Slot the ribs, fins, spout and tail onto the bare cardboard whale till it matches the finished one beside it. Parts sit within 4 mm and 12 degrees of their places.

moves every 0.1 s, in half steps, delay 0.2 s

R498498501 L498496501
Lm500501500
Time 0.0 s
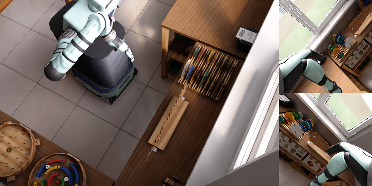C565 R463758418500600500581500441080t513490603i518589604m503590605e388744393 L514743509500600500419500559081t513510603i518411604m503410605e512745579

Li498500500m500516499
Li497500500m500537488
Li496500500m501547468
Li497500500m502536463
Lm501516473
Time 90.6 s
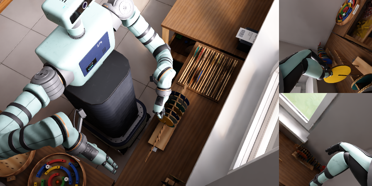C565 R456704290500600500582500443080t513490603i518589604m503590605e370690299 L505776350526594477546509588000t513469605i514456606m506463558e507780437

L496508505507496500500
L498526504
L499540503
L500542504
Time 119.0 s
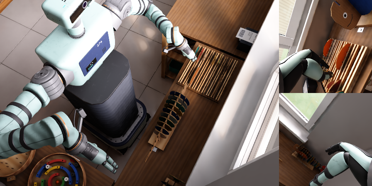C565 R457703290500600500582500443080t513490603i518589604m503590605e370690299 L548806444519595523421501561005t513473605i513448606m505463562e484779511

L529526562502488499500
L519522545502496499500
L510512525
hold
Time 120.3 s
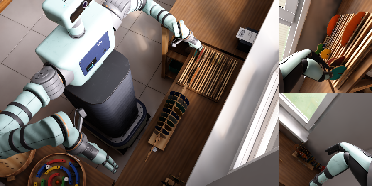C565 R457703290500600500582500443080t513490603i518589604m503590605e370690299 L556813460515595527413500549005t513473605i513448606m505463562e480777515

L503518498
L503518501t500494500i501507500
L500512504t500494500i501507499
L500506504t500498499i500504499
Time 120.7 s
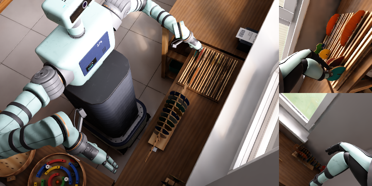C565 R457703290500600500582500443080t513490603i518589604m503590605e370690299 L556816460515595527413500549000t513469605i514452606m505463562e480778514

L499498503t500496498i500504498m500500498
L498484501m500500497
L498466501
L499442498m500500498
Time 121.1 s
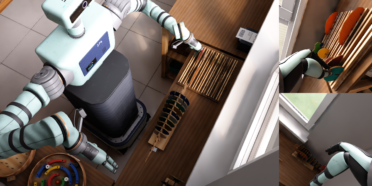C565 R456703290500600500582500443080t513490603i518589604m503590605e370690299 L557817460515595527413500549000t513468605i514454606m505463562e480778515

L494426490
L480426465500502500500
L466436437498508501500
L458448418497520499500
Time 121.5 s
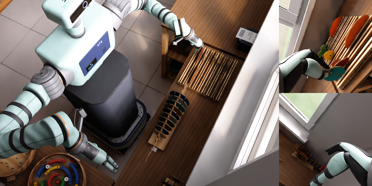C565 R457703290500600500582500443080t513490603i518589604m503590605e370690299 L556805458515595527413500549000t513467604i514454606m505463559e485775515

L454456411499530498500
L453460410497536499500
L454462411497538499500
L452462412497538499500
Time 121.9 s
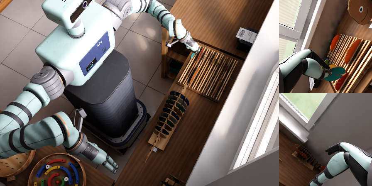C565 R457704290500600500582500443080t513490603i518589604m503590605e370690299 L547794440521595524422501563000t513467604i514454606m505463559e494776508

L453462410497536499500
L453460410497538499500
L453460410496538500500e549502428
L453460410497538502500e545502421
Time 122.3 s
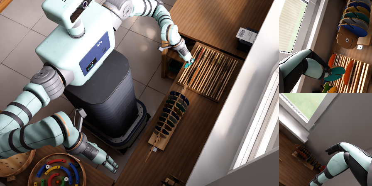C565 R457703290500600500582500443080t513490603i518589604m503590605e370690299 L537786420527595516443503582000t513467604i514454606m505463559e505776497

L453462410498538501500
L453466410497538499500
L453474410496538500500
L452484408496538500500e514506416
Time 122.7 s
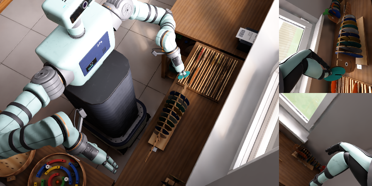C565 R457703290500600500582500443080t513490603i518589604m503590605e370690299 L528778400531595507468504595000t513467604i514454606m505463559e515775479

L454494409497538499500e502512416
L454502409497538499500e495510422
L452506408496540500500e489508425
L453508410496540500500e487506429
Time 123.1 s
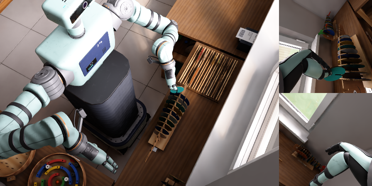C565 R457704290500600500582500443080t513490603i518589604m503590605e370690299 L518776379532595496496505600000t513467604i514454606m505463559e517776461

L454510409496538500500e484504428
L454510409495538499500e482500429
L453512410496538500500e482496429
L455512413497532499500e479494431
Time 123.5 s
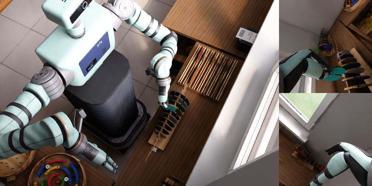C565 R456704290500600500582500443080t513490603i518589604m503590605e370690299 L508778358530594486524507597000t513467604i514454606m505463559e515776445

L459514417497524499500
L467516434497514499500
L476518454e486494469
L487512477e496496486
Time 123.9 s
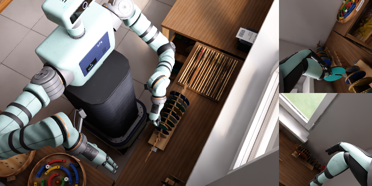C565 R456704290500600500582500443080t513490603i518589604m503590605e370690299 L499781339527594479545507589000t513467604i514454606m505463559e510774431

hold
hold
hold
hold
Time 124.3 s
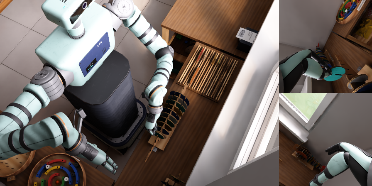C565 R456704290500600500582500443080t513490603i518589604m503590605e370690299 L497784335526594478545508589000t513467604i514454606m505463559e510773429

Lt502497499m500500499
hold
L500496504
hold
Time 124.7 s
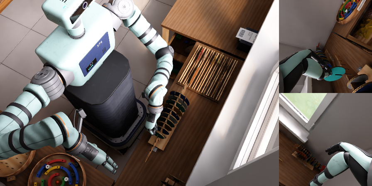C565 R456704290500600500582500443080t513490603i518589604m503590605e370690299 L497784334526594478545508589000t513467604i514454606m505463559e510774429

hold
hold
L498504504502510499500
L497510506503518498500
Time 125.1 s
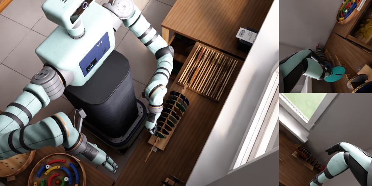C565 R456704290500600500582500443080t513490603i518589604m503590605e370690299 L497784335526594478545508589000t514467604i514454605m505463558e510773429

L499522505502514499500
L500532504t500496499
L499532503
L499526503500500500500
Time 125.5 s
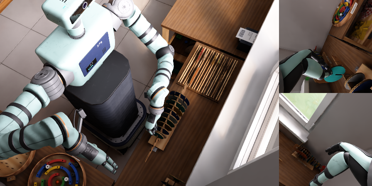C565 R456704290500600500582500443080t513490603i518589604m503590605e370690299 L496789335525594477553506584000t514467604i514454605m505463558e510775431

L499516503
hold
hold
hold
